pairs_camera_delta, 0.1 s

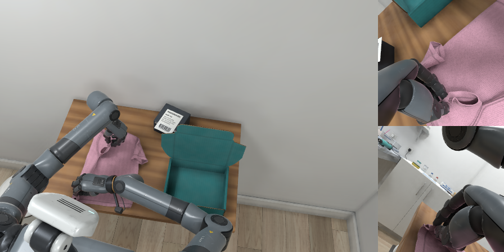R -402 247 1379, -62 40 68, -78 -45 -44, 0, tips 16 45 121, 24 56 124, 6 56 124, -13 52 121. L -313 63 1496, -44 50 75, -89 -35 -29, 0, tips 17 -40 123, 24 -57 124, 6 -56 124, -13 -52 121. Base. Camera 1323, 8 -59 -81

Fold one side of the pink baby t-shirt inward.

R: position x=+1 y=+1 z=+0 thumb thumb_x=+4 thumb_y=+19 thumb_z=-9 index index_x=-1 index_y=-14 index_z=-6 middle middle_x=+0 middle_y=-6 middle_z=-3 ring ring_x=+0 ring_y=+0 ring_z=+0 | L: position x=+1 y=+1 z=+2 rotation rx=-0.1 ry=-0.4 rz=+0.3 grip=-1 thumb thumb_x=+0 thumb_y=+1 thumb_z=+0 index index_x=+0 index_y=+1 index_z=+0 middle middle_x=+0 middle_y=+0 middle_z=+0 ring ring_x=+0 ring_y=+0 ring_z=+0 | base forward=+0 left=+0 turn_left=+0.0
